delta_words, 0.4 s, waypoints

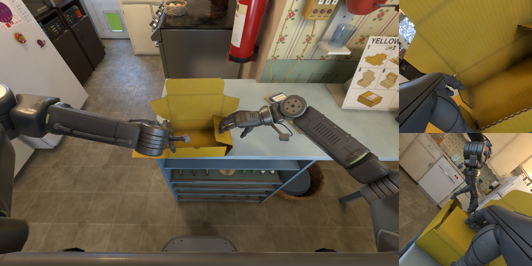R 117 456 343, -39 92 9, -92 -39 -2, 78, tips 12 -6 105, 18 85 105, 3 85 105, -11 85 102, -23 82 89. L -98 476 326, 13 99 8, 20 5 -98, 81, tips 13 2 104, 17 -88 103, 4 -101 98, -10 -94 100, -23 -92 83. Base. Head 0 52. Camera 1343, 0 80 60, 100 0 0

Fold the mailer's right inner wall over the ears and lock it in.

R left 7 down 5 cw 1 tipleft 2 close 9t500504500i500494500m501495500r500496500l500499501 L left 2 down 3 away 4 cw 1 close 14t500495501i500504502m499512505r500502501l500502501 B500500500
